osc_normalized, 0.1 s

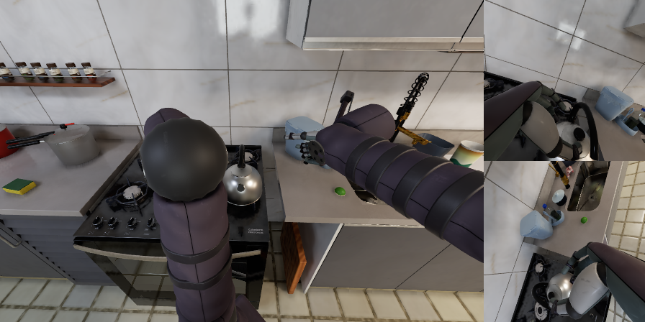R 496 323 366, 1 93 -37, 68 -28 -68, 31, tips 15 9 140, 15 74 140, 7 35 80, -9 32 70, -23 32 63. L 398 558 241, 77 -32 -56, -42 -91 -6, 44, tips 15 -1 140, 15 -84 140, 7 -35 80, -9 -32 70, -22 -32 63. Camera 31 65 678, 55 58 -61, 73 -69 0

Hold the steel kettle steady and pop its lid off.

[-0.036, 0.119, -0.084, -0.039, 0.004, -0.018, 0.46, 0.000, 0.000, 0.000, 0.000, 0.000, 0.000, 0.000, 0.000, 0.000, 0.000, 0.000, 0.000, 0.000, 0.000, 0.000, 0.021, 0.031, -0.046, -0.011, 0.020, -0.012, 0.23, 0.000, 0.000, 0.000, 0.000, 0.000, 0.000, 0.000, 0.000, 0.000, 0.000, 0.000, 0.000, 0.000, 0.000, 0.000]
